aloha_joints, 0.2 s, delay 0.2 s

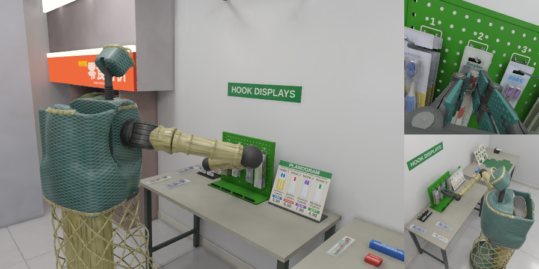R joints 70 69 81 124 -29 78 111, 752 -396 240, 95 -30 3, -30 -96 -2, 15. Torso joints 694. Base. Camera -1027 -1177 798, 85 49 -21, 50 -86 2
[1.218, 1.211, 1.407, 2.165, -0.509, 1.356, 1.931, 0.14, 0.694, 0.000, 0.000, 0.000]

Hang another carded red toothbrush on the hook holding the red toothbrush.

[1.223, 1.204, 1.407, 2.148, -0.503, 1.344, 1.934, 0.11, 0.694, 0.000, 0.000, 0.000]
